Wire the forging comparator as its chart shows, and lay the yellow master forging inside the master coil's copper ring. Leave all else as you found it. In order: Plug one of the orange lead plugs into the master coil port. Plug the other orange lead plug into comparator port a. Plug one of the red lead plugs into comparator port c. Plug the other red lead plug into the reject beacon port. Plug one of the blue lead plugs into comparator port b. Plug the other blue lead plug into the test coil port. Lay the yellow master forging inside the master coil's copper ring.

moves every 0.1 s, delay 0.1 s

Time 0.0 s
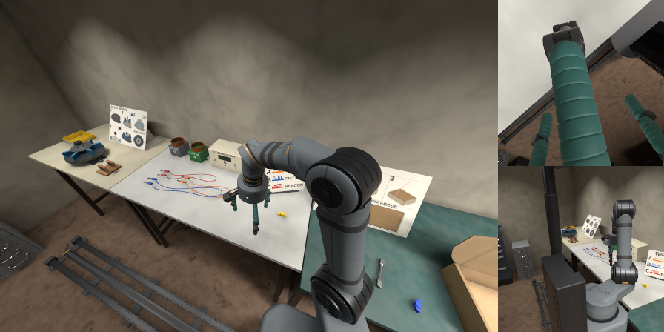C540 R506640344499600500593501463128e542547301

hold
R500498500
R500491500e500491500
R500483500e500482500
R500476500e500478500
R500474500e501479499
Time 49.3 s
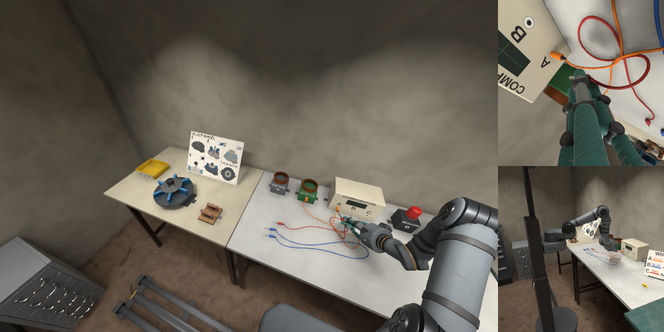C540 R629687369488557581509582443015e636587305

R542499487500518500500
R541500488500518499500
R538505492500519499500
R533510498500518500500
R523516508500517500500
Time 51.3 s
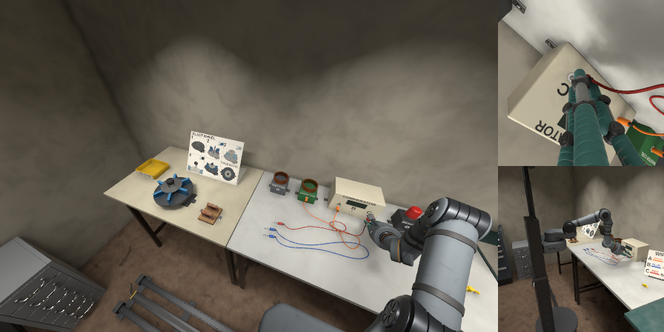C540 R662694373530557576479582447015e635593311

hold
hold
hold
R501500500
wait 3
R503500504
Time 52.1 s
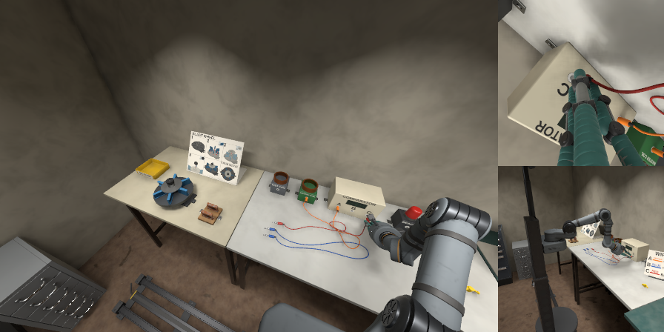C540 R662694373530557576479582447015e635593311

R504499509
R505499511498500496500
R505500512497500492500
R503500510496500487500
R504499511496500485500
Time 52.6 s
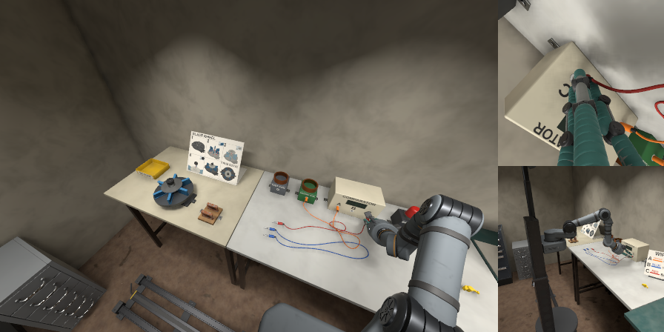C540 R663694376534558574484581443015e634593314

R505499513499500494500
R507499514503499504500
R509499515507499510500
R507500511507500512500
R506499509505500508500
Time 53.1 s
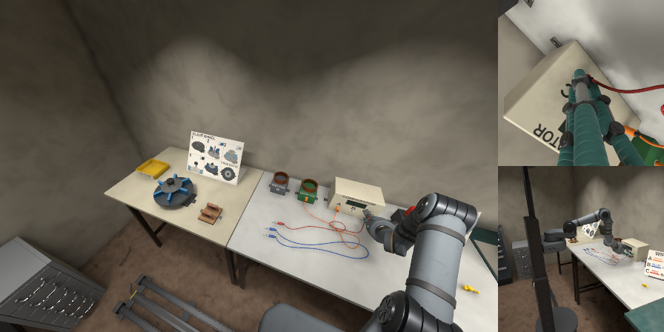C540 R664694379533559574482581444015e632593316

hold
hold
hold
R502499503
R500499499
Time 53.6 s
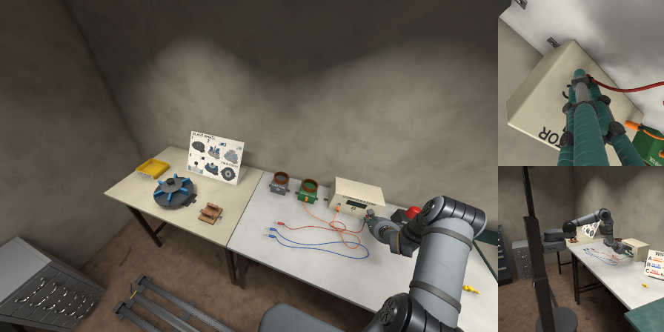C540 R664694379529559575478581445015e635593313

R500499498
hold
hold
hold
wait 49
R500500498500500500511
